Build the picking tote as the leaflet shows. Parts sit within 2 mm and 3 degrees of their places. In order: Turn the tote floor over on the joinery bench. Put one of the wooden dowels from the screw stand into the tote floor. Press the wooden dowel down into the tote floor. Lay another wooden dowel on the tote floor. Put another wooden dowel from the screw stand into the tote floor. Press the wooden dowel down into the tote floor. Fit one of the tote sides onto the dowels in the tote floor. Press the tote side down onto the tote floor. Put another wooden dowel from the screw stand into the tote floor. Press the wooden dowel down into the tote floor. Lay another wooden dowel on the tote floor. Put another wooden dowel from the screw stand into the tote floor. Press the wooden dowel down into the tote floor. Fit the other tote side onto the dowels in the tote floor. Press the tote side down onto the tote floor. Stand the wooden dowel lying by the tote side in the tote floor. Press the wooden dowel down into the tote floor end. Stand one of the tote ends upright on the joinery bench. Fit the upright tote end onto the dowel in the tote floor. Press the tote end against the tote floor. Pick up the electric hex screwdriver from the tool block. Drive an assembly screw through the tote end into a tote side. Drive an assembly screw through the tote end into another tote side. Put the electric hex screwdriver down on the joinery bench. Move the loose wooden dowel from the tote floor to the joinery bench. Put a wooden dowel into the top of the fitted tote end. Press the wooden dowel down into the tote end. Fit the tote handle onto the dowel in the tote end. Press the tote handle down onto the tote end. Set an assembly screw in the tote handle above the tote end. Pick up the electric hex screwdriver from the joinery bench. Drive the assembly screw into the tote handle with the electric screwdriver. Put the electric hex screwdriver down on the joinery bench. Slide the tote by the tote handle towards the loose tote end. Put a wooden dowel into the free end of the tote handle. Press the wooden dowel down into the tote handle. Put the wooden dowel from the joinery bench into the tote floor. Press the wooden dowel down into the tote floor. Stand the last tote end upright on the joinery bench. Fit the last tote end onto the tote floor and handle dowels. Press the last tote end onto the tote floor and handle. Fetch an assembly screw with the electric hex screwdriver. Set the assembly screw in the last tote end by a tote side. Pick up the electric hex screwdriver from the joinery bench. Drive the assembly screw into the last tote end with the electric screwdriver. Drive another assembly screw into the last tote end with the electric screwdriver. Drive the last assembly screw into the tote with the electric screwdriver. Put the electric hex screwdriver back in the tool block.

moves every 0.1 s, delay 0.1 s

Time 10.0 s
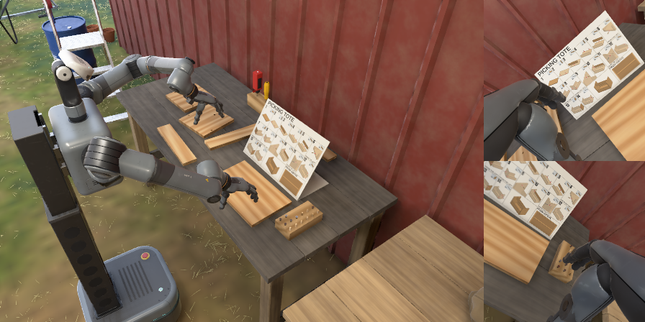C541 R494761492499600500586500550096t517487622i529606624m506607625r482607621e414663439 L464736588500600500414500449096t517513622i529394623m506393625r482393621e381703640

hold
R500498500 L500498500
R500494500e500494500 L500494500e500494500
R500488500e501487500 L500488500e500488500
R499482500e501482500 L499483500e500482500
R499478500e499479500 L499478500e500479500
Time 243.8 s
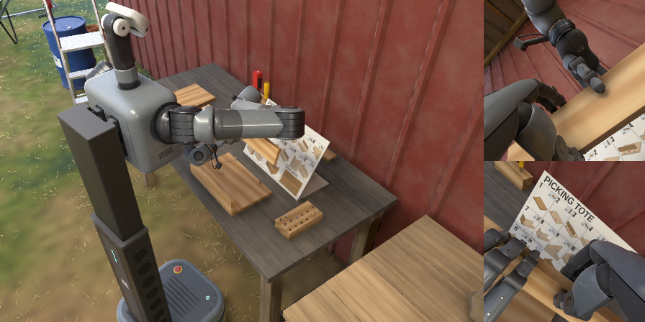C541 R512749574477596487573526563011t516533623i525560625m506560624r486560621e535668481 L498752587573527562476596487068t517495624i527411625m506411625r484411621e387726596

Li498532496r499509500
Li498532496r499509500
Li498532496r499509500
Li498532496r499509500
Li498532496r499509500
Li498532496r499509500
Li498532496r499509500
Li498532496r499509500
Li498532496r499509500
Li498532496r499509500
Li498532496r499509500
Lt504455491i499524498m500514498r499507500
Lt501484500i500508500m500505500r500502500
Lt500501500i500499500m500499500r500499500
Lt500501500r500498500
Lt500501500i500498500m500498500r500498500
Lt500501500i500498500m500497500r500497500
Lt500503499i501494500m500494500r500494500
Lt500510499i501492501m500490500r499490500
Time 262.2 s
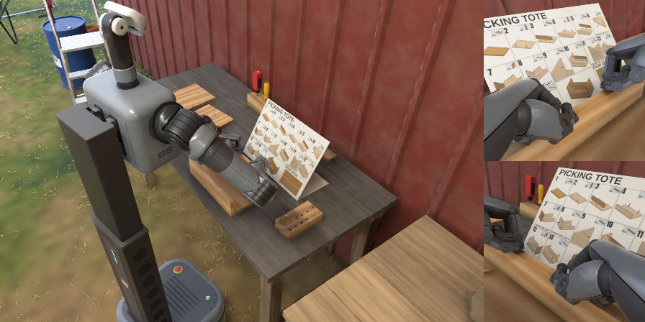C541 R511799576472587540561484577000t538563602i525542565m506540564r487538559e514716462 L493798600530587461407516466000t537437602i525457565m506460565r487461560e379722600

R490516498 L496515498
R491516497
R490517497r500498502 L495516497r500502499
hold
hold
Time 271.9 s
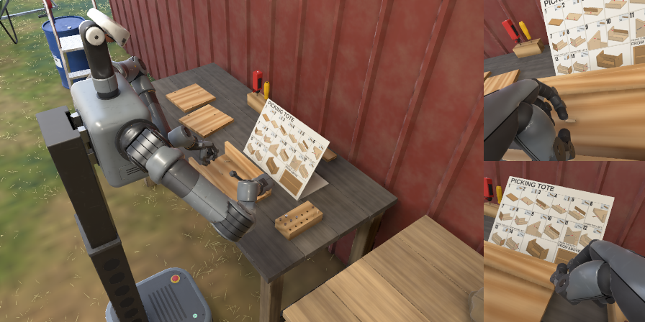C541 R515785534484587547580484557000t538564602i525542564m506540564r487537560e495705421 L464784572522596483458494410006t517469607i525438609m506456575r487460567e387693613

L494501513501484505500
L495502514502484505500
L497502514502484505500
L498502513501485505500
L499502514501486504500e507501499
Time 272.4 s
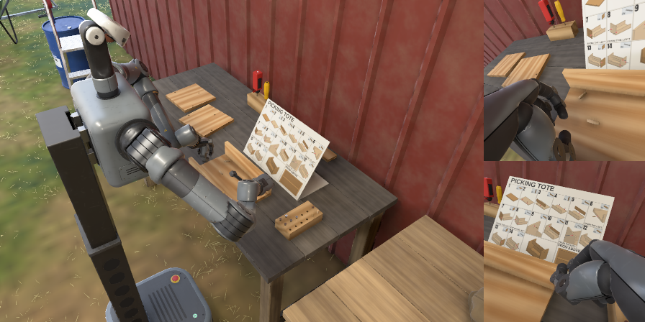C541 R514785534484587547580484557000t538564602i525542564m506540564r487537560e495705421 L461785580517598491488493401007t517470608i525437609m506456575r487460567e389696612

L500503514501487504500
L502504514501488504500
L503504513500489503500
L503504513500490503500
L504504513501490503500
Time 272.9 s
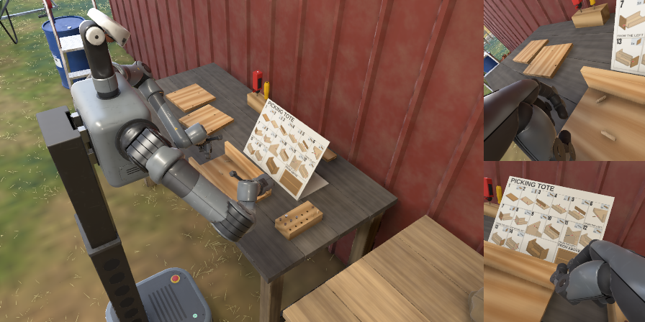C541 R515785534484587547580484557000t538564602i525542564m506540564r487537560e495705421 L461787588511599496513494401007t517470608i525437609m506456575r487460567e393698611

L506505513501491503500
L507505513501492503500
L508506513501492502500
L510507514500492502500
L514510519500490503500e517504493
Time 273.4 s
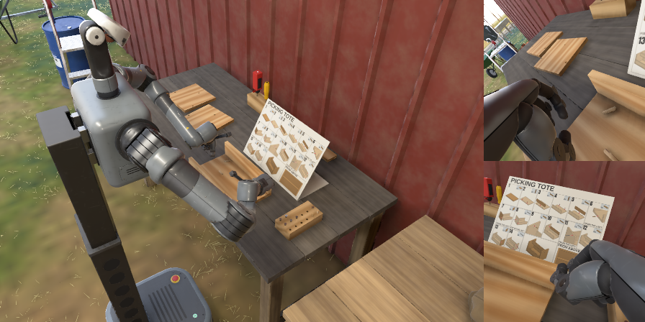C541 R515785534484587547580484557000t538564602i525542564m506540564r487537560e495705421 L464790596507600498530496405007t517470608i525437609m506456575r487460567e397701609

L519513523501488503500e522505490
L520514525501488504500
L519513523501489503500
L512507514501493502500
hold
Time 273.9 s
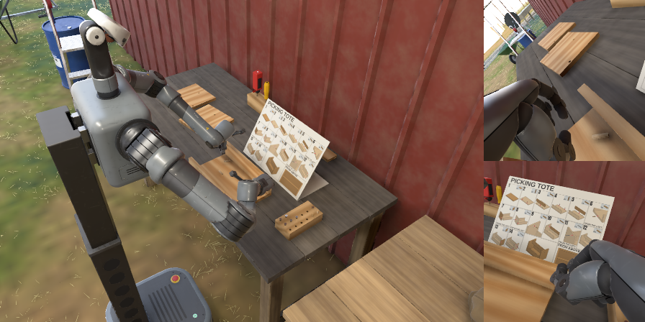C541 R515786534484587547580484557000t538564602i525542564m506540564r487537560e495705421 L473797608500600500551500414007t517470608i525437609m506456575r487460567e410705602

hold
hold
L505505497500505500500
L511511495500510500500
L509517496500508500500
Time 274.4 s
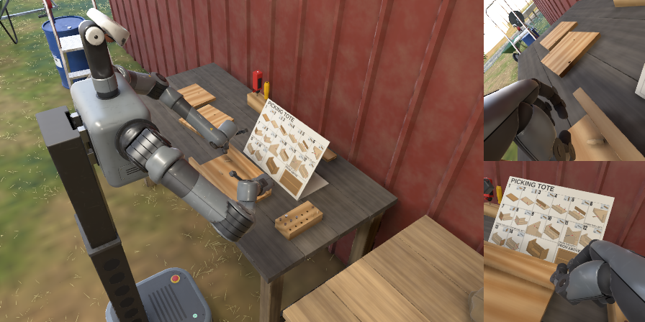C541 R514785534484587547580484557000t538564602i525542564m506540564r487537560e495705421 L474798608500600500549500413007t517470608i525437609m506456575r487460567e410705601

L504521498
L500523499
Rt499500500 L500521500500500499500
L499517500e505506492
L500512500
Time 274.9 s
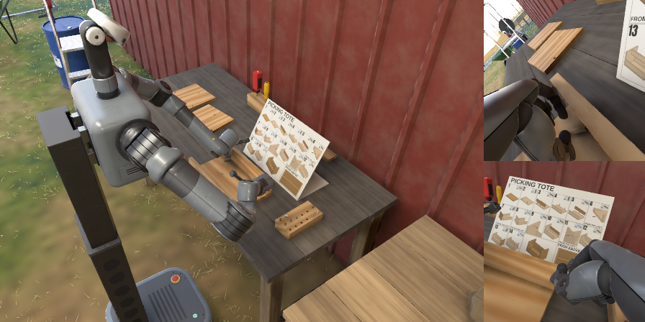C541 R515785534484587547580484557000t538563602i525542564m506540564r487537560e495705421 L477809607500600500543500410007t517470608i525437609m506456575r487460567e414711595

L500509500
Rt500501499 L500508499
L500505500
hold
hold
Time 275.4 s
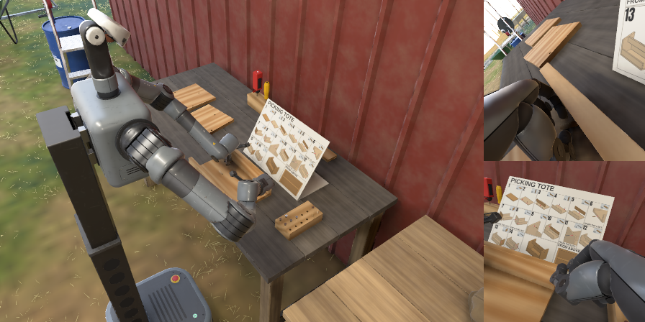C541 R515785534484587547580484557000t538563602i525542564m506540564r487537560e495705421 L477814607500600500543500410007t517470608i525437609m506456575r487460567e415713592

Lt500495500i500503500
Lt500493500i499505500
hold
Li499505500
Li499505500
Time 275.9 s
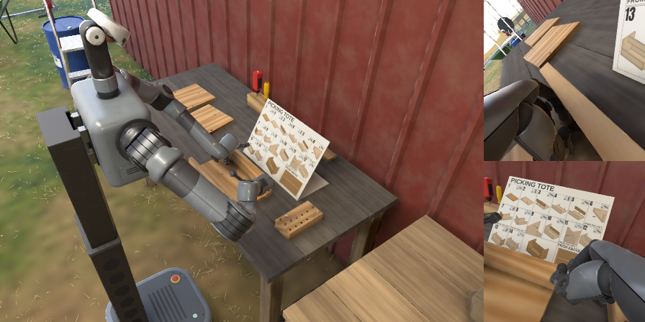C541 R515785534484587547580484557000t538563602i525542564m506540564r487537560e495705421 L477814607500600500543500410000t517464608i525441609m506456575r487460567e415713592

Lt500498500i500505500
Rt499501500 Lt500497500i500505500
Lt500500499i500501499
Lt501498498i500503497m500500498r500500498
Lt501497497m500500497r500500497
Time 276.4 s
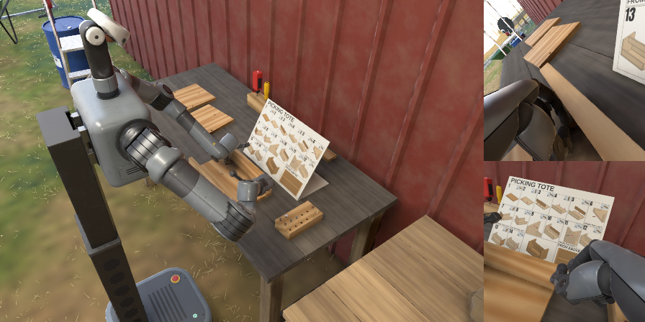C541 R515785534484587547580484557000t538563602i525542564m506540564r487537560e495705421 L477814607500600500543500410000t517463608i525445610m506456575r487460567e415713592

Lt501496498i500504498m500500497r500500497
Lm500500497r500500497
Lm500500497r500500497
Lm500500497r500500497
hold
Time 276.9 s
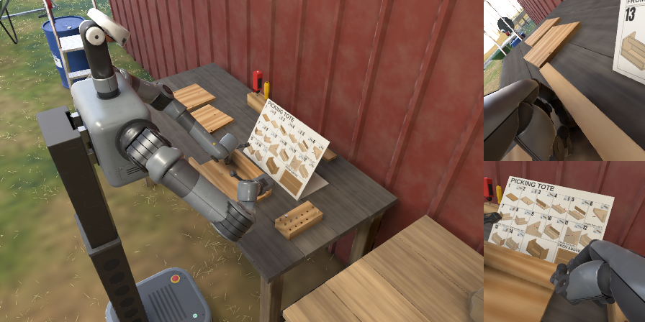C541 R515785534484587547580484557000t538563602i525542564m506540564r487537560e495705421 L477814607500600500543500410000t517463607i525445609m506456570r487460562e415713592

Lm500500497r500499498
hold
hold
Lm500499498r500499498
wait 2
L500497500
L500494500
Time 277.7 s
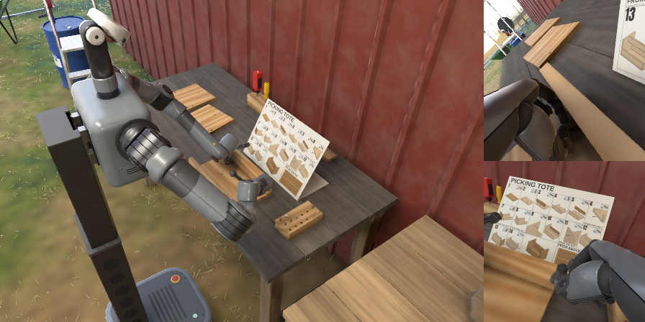C541 R515785534484587547580484557000t538563602i525542564m506540564r487537560e495705421 L477814607500600500543500410000t517463607i525445609m506455565r487458558e415713592

L499493500
L499493500
L500493500
L500493500
L500490500
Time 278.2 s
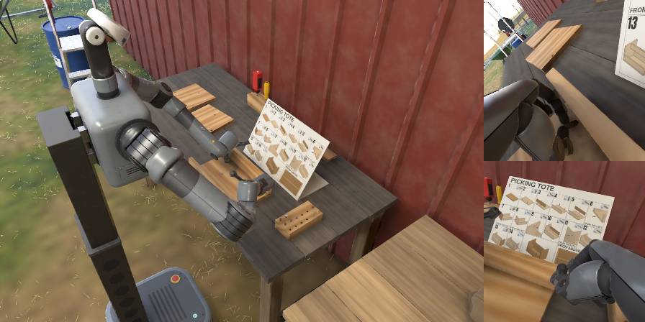C541 R515785534484587547580484557000t538563602i525542564m506540564r487537560e495705421 L477811607500600500543500409000t517463607i525445609m506455565r487458558e414711594

L500485500
L500483500
L499484500
L500484500e498490509
L500483500e499489509
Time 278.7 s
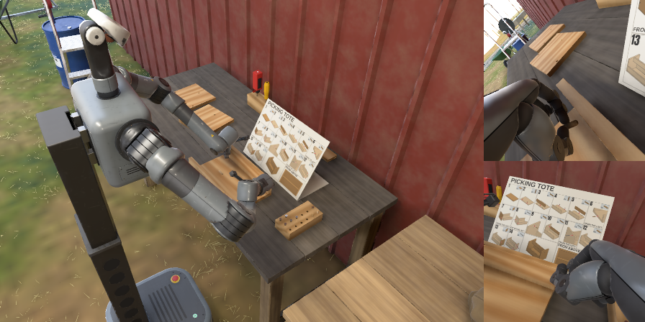C541 R515785534484587547580484557000t538563602i525542564m506540564r487537560e495705421 L477803607500600500543500409000t517463607i525445609m506455565r487458558e412708598

L500483500
L500485500
L500490500
hold
L500500500
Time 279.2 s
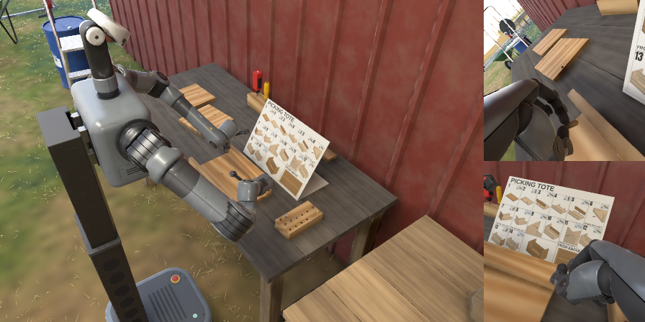C541 R515785534484587547580484557000t538563602i525542564m506540564r487537560e495705421 L477795607500600500543500409000t517463607i525445609m506455565r487458558e411704602

hold
Lt501496499i499505497
hold
R499508499498497499500 L496495501500504500500
R499523497494491498500 L490486504500512500500
R499534495491487498500 L486481506500517501500
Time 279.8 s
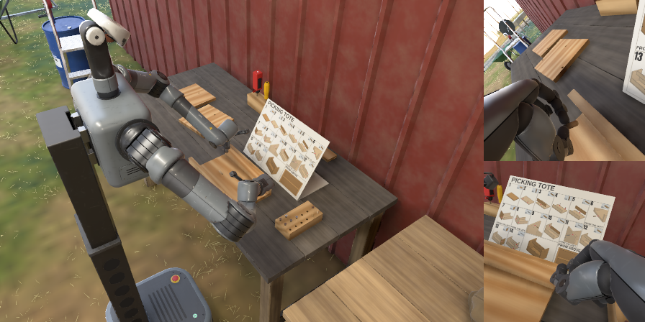C541 R515787534483588545579484559000t538563602i525542564m506540564r487537560e495705421 L476794607500600500540500409000t517464608i525446609m506455565r487458558e410703603

R499537495491487498500 L485480506500518501500
R499537495491487497500 L486481506500519500500
R499537494490486497500 L486484506500519500500e477477515
R499537494490486497500 L485490506500518501500
R499538494490486498500 L485498507500518501500
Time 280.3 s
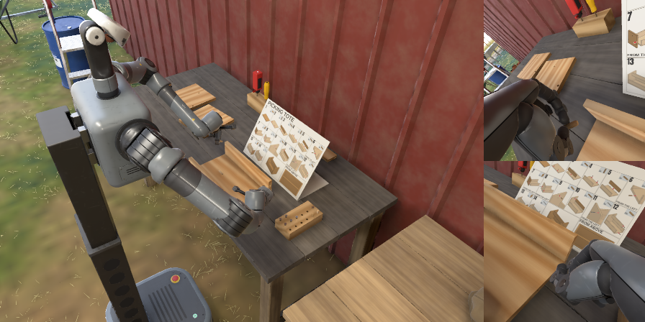C541 R514807531479595525561493579000t538563602i525542564m506540564r487537560e495711430 L469784610500600501507501400000t517463608i525446609m506455565r487458558e397692613

R499529496493490498500 L485507506499519500500
R500513499497496499500 L485514506499519500500
R500502499499499500500 L486522506500518500500
L486531506501518500500
L486537506500518500500e492509498
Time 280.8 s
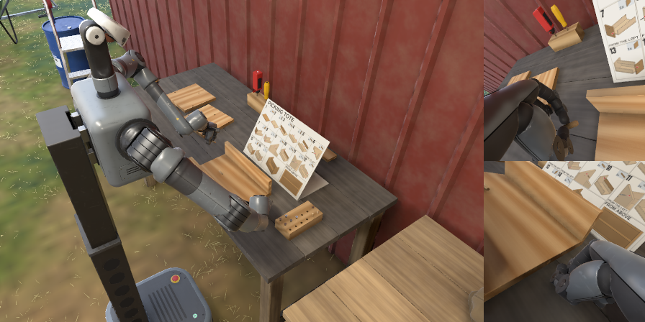C541 R513819528478597512548500588000t538563602i525542564m506540564r487537560e493715438 L461789614499600501472500404000t517463608i525446609m506455565r487458558e386688615

R500501500 L485542506500518500500e495511497
L486544506500519500500
L486545506500519500500
L488535505500514500500
L494516501
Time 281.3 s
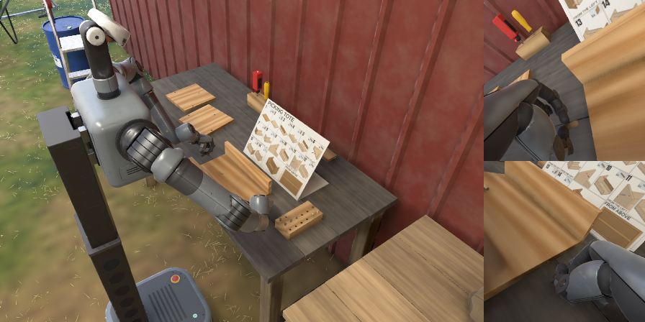C541 R513819528479597512548500587000t538563602i525542564m506540564r487537560e494715438 L453812617498600502440501420000t517463608i525446609m506455565r487458558e383696613

L499503500500501499500
hold
hold
R497502503 L502501498498501499500
R495504506500500501500 L504503496497502499500
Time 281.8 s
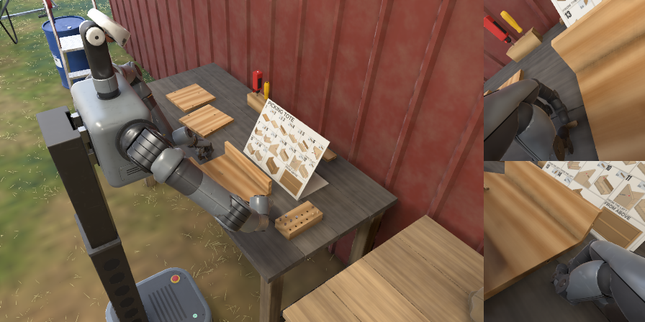C541 R513819528478597512549500587000t538563602i525542564m506540564r487537560e494715438 L451816617499600502436501424000t517463608i525446609m506455565r487458558e382698612

R494505508 L504504496498502499500
R494504507500500501500 L504503496498502499500
R497502504 L504501496
L503500496
R500500500
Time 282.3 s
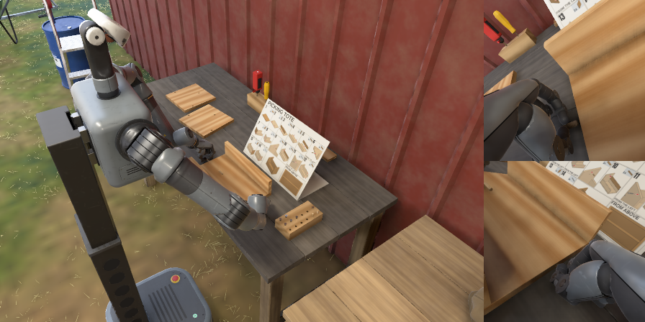C541 R511821531477597512549501587000t538563602i525542564m506540564r487537560e493717441 L454817615501600498433499426000t517463608i525446609m506455565r487458558e382699611

hold
hold
L501500499
hold
hold
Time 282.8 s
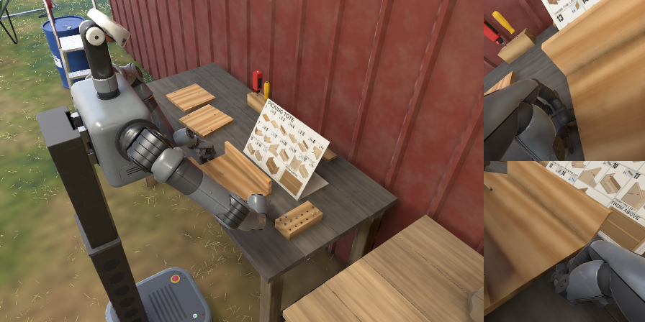C541 R511821532477597512549501587000t538563602i525542564m506540564r487537560e493717441 L454817614501600498433499426000t517463608i525446609m506455565r487458558e383700611

hold
L501500498e503499500
L502501497e504499500
L502500497
L502500497
hold
